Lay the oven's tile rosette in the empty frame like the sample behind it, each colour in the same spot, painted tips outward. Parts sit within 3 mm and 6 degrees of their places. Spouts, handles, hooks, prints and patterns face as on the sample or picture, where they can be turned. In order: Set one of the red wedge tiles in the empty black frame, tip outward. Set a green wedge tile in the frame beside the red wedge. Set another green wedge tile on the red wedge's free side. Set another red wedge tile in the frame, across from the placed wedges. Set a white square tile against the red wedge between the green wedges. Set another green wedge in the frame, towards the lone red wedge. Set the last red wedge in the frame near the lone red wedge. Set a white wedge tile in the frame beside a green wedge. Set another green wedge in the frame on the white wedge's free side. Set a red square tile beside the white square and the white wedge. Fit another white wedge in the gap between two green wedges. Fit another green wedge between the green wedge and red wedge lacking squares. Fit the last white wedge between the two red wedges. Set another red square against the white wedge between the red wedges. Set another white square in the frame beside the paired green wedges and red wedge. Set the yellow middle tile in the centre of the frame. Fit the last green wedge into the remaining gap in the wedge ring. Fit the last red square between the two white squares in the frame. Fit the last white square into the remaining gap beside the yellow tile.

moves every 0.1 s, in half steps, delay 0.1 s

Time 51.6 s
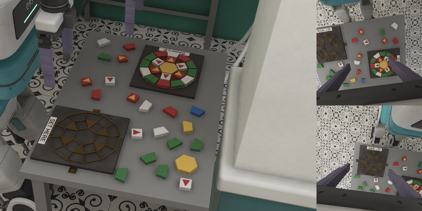C542 R452690493500600500517500599128e398632442 L496698565500600500516500599128e473646635

hold
R500494500 L500494500
R500482500e500482500 L500482500e500482500
R500466500e500464500 L500464500e500464500
R500452500e500454500 L500452500e500454500
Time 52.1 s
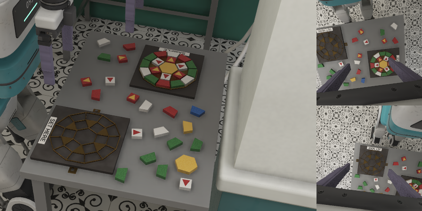C542 R452687493500600500517500599128e398630442 L496695565500600500516500599128e473645635

R500448500e500454502 L500448500e500454498
R500452500e500456502 L500452500e500456498
R500458500e500458500 L500458500e500458500
R500464500e500460498 L500466500e500460502
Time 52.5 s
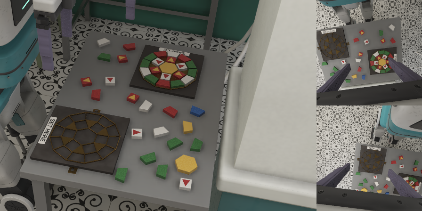C542 R452675493500600500517500599128e398618442 L496683565500600500516500599128e473632634

R500478500e502468498 L500478500e502468502
hold
hold
hold
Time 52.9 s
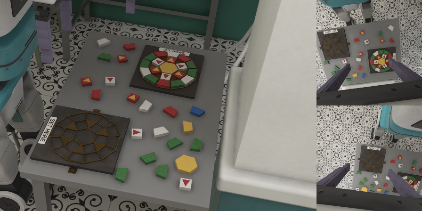C542 R452672493500600500517500599128e398614442 L496680565500600500516500599128e473628635

hold
hold
R500498500500500500460 L501522506500500500460
R500500500500500500460 L502548514500500500460
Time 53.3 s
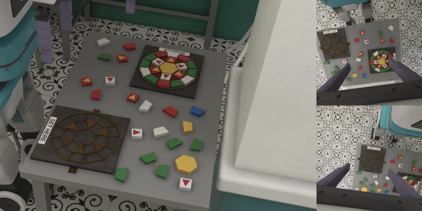C542 R452672493500600500517500599128e398614442 L496682565500600500517500599128e473629635

R500500500500500500460 L503578524500500500460
R500500500500500500460 L502600532e509542539
R500500500500500500460 L502614534500500500460e507546541
R500500500500500500462 L502616534500500500460e506550538
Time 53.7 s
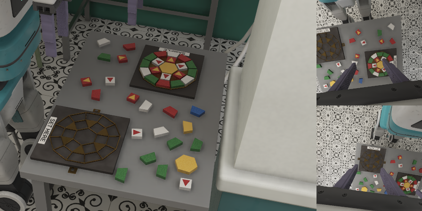C542 R452672493500600500517500599064e398614442 L497699571500600500516500599078e475635641

L502616536500500500470e504550536
L504614536
L504604532
L501590526
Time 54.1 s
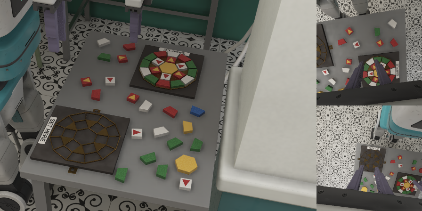C542 R452672493500600500517500599037e398614442 L498727579500600500516500599037e476649650

L500564518
L502542514500500500500
L501520506
hold
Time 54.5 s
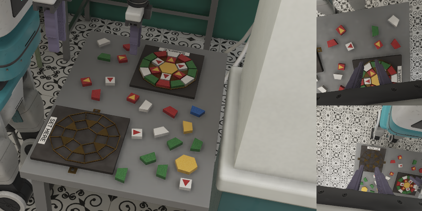C542 R452672493500600500517500599037e398614442 L498737582500600500517500599037e476655652

hold
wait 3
R502500496500504500500
R502500486500510498500
R501500476502516498500
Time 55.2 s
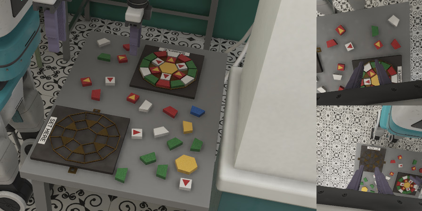C542 R453672493500600500519500598037e398614441 L498737582500600500517500599037e476654652

R500502466504520496500e474514485
R503504457504526496500e468516482
R500506450504534496500e465524478
R499510444505538495500e463532474
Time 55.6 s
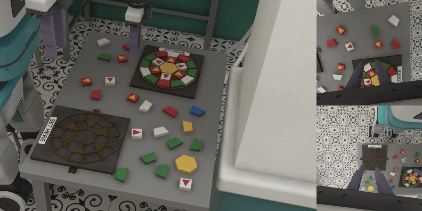C542 R453673485503600502536497593037e391619437 L498737582500600500517500599037e476654652

R497516440507542495500e458538471
R495522438510546497500e458544471
R491528441512546499500e460554468
R492536445514548500500e462564468
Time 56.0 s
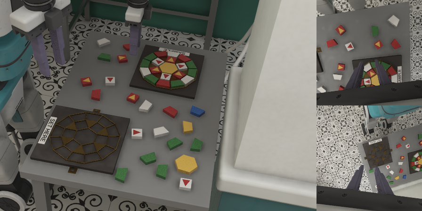C542 R452676473507600507560490579037e384626432 L498737582500600500517500599037e476654652

R492546451516548502500e468570469
R493554459517546504500e474578471
R495562472519544506500e485580476
R498568486519542510500e495588476
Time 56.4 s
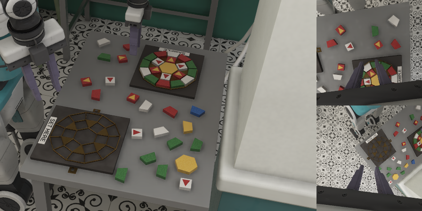C542 R450687462510598518586482547037e376647424 L498737582500600500517500599037e476655652

R504572502520538512500e512590480
R510576519520534514500e522590483
R514574535518528514500e531588490
R518570550514522516500e545584493
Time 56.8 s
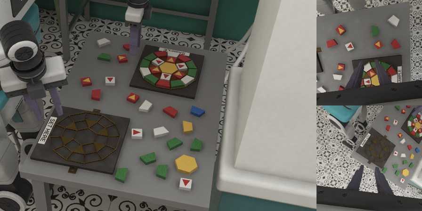C542 R452701463509595529596485522037e379662421 L498737582500600500517500599037e476655652

R521566562512518517500e561578501
R527558575508514515500e575572507
R524554582504508516500e580562513
R520544584500504514500e585546518
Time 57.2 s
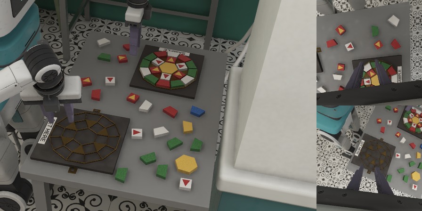C542 R457717478501593537600497506037e396683422 L498737582500600500517500599037e476654652

R518536584495502511500e587536524
R516532583491500507500e588524528
R513528579489500505500e586510530
R508522572486498504500e582502533
